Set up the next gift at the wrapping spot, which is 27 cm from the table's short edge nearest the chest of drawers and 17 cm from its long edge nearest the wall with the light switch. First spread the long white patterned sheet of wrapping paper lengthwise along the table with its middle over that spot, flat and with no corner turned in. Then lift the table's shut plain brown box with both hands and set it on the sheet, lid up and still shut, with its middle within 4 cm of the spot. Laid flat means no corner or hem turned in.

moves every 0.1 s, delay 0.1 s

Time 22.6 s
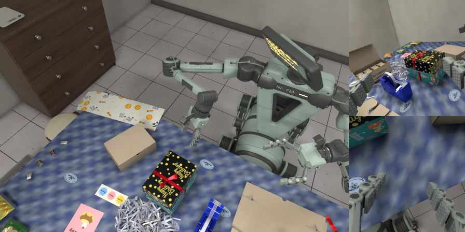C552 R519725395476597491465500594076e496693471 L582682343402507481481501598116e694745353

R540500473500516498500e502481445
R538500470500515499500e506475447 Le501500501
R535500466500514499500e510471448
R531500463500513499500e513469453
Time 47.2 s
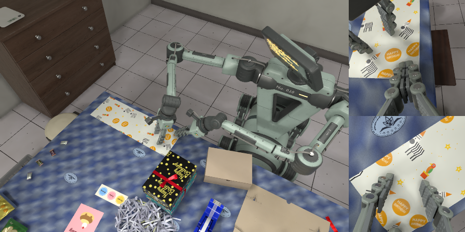C552 R482740405475596493474500597050e500687493 L505740410434572521531500595000e618692352

hold
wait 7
L499502499
L498502499
L498502499
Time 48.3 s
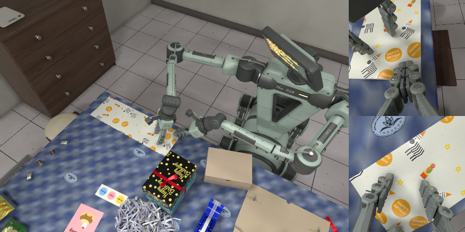C552 R482740405475596493474500597050e500687493 L505740410434572521531500595000e618692352

L497502499
L496502499
L495502499
L495502499
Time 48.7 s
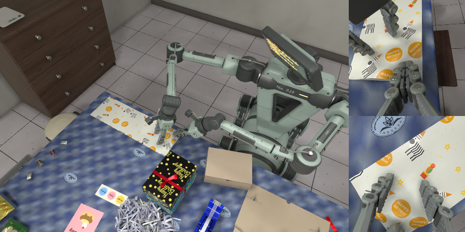C552 R482740405475596493474500597050e500687493 L504740409434572521531500595000e617693353

L495502499
L496502499
L496502499
L496502499
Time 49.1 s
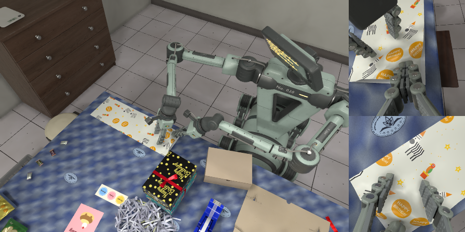C552 R482740405475596493474500597050e500687493 L502740409434572521531500595000e616693354

hold
hold
hold
L498502500
L496502500
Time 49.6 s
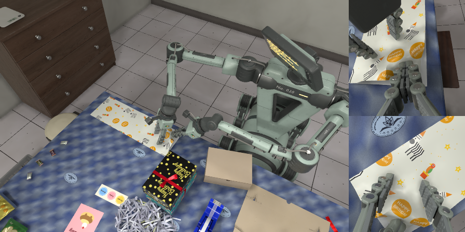C552 R482740405475596493474500597050e500687493 L501740408434572521531500595000e616693354

L496502500
L496502500
L496502500
L496502501
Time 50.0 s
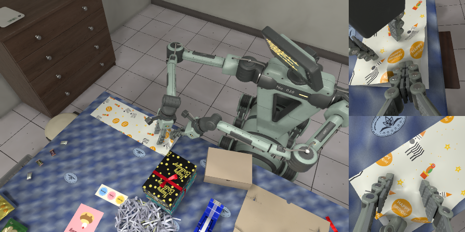C552 R482740405475596493474500597050e500687493 L500740408434572521531500595000e615693355

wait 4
L499503500
hold
R499502500500500499504 L499504500
R498495501
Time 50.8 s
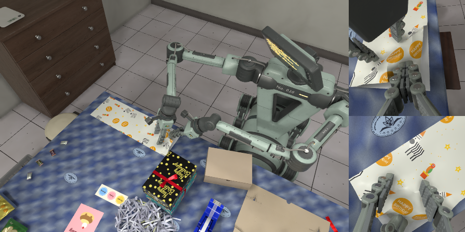C552 R482740405475597493474500597050e500687493 L499740408434572521531500595000e615693355

R498487502 L499505501
R497480504499501500500
R497478505498502500486
R499482510493505499500
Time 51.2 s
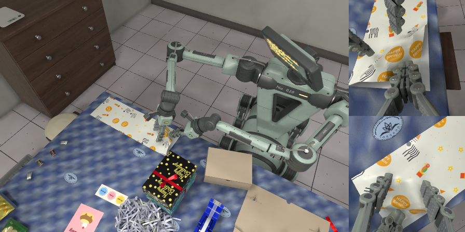C552 R481733406475597493475501597054e500686494 L499740408434572521531500595000e615693355

R502488514487509498500
R504494519483513497500 L500505501
R506497521481515497500e530499549 Le500502501
R507498522480515497500
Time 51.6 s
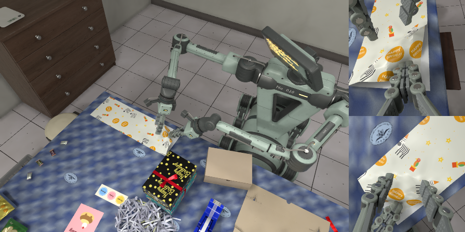C552 R482728413476594477491521597046e506684507 L499740408434572521531500595000e615693355

R507497521479515496500
R506498522479516496500
R506498522479516496500e548509541 Le500502501
R506497522480515497500
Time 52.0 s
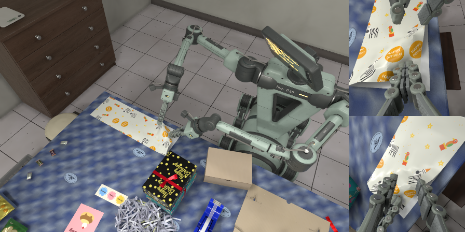C552 R485727422472584454515551585036e523685529 L499740408434572521531500595000e615693355

R506498521481514497500
R506504517484512497500
R505509510488509498500
R505517503494505499500
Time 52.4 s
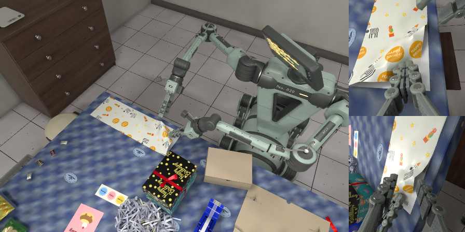C552 R488727431465571439533570563036e544690543 L499740408434572521531500595000e615693355

R504522498
R503519496
R502512497e497504498
R501506499
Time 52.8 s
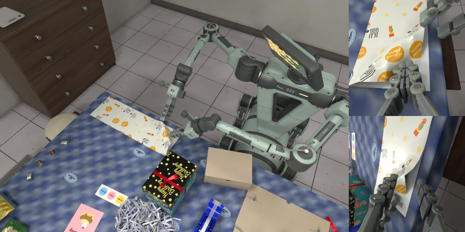C552 R489735430464570438535572560036e548692545 L499740408434572521531500595000e615693355

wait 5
R499501500
hold
hold
hold
R498500495
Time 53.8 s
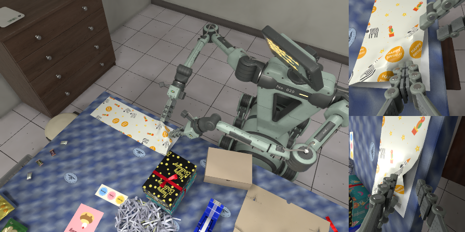C552 R489736430464570438535572560036e548693545 L499740408434572521531500595000e615693355

R496500491
R494500489499501500500
R493500488
R493501488500500500500
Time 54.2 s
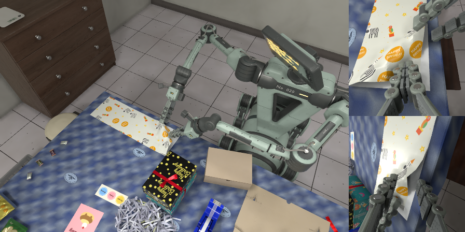C552 R488736427464569438535572560036e544693543 L499740408434572521531500595000e615693355

R494501490
R495499492
R495496494
R493495497
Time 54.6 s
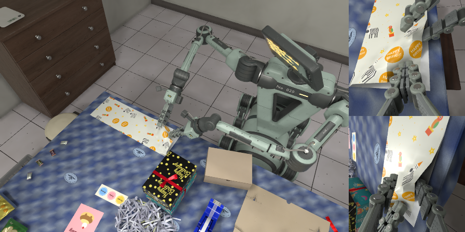C552 R486736422464570438535572560036e538692540 L499740408434572521531500595000e615693355

R492495501
R490497505
R488499507
R487500507
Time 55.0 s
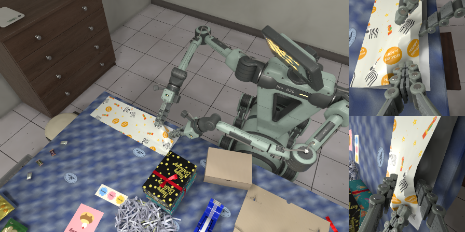C552 R482734422464570438535572560036e537692539 L499740408433572521531500595000e615693355

R488500507e501502500
R489500506e502504502
R491500505
hold
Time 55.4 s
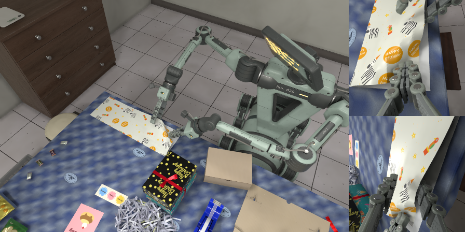C552 R477733425464569438535572560036e537692539 L499740408433572521531500595000e615694355

hold
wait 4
R500501500
hold
hold
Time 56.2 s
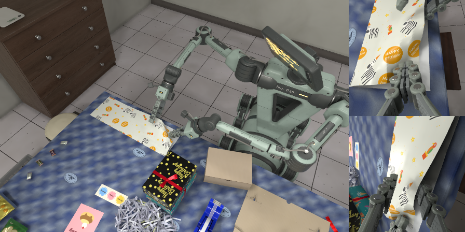C552 R476733426464569438535572560036e538692539 L499740408433572521531500595000e615694355

L502502500
L504500500
L508497498
L513494496
R500498499 L517494493e512493487
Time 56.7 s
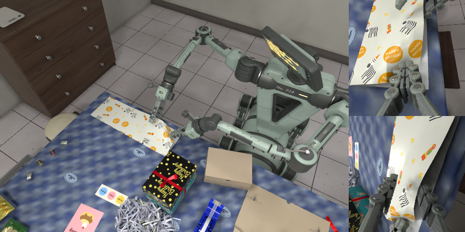C552 R476734426464569438535572560036e538693539 L501740408434572521531500595000e616693354

R499496499 L519495491501500499500e515492485
R499491498 L519496490e515496486
R498486497 L517496491500500499540e515497487
R497483495 L511499492
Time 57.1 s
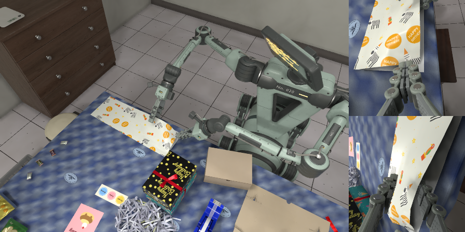C552 R476731425464569438535572560036e537692539 L509737404434572522530499595000e623690348

R496483494 L503502493500500500500
R495482492 L498503493
R495483492 L496503493
R495486492 L496503494
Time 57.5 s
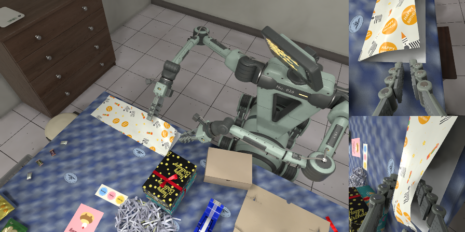C552 R474724423464570438535572560036e533691537 L512737401434572521530499595019e626691346

R496490494 L497502496
R498495497
hold
hold
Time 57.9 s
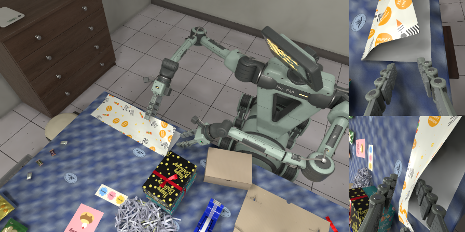C552 R473719420464570438535572560036e530691534 L510738399434572522530499595040e626691346

L500501500
hold
hold
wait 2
R499498499500500500503 L496500502
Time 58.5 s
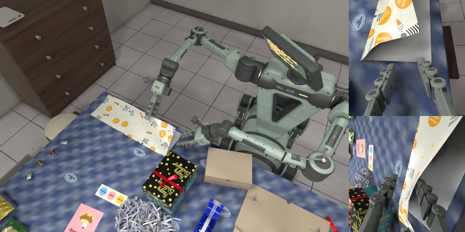C552 R473719420464569438535572560036e530691534 L510738399434572521530499595040e625691346

R498496497 L491500504
R497495496 L487500506
R497494495500499500500 L485501506
R497494495 L484501507
